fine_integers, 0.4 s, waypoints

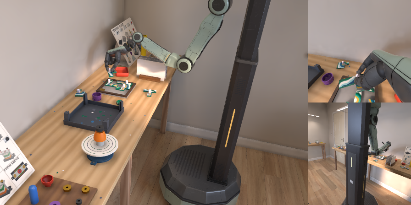R 674 115 928, 1 57 -82, 100 -1 1, 2, tips 20 41 148, 22 70 150, 8 54 77, -13 51 68. Base. Camera -49 1693 1678, 22 -84 -49, -95 -30 8
67438,11486,92776,-18838,-18699,-6002,195,2005,4109,14808,2151,7036,15031,800,5392,7667,-1343,5120,6835,0,0,0

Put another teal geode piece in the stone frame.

65826,15114,90003,-13367,-22131,-4542,0,2109,4802,14606,2248,6344,14833,797,5389,7651,-1342,5129,6837,0,0,0
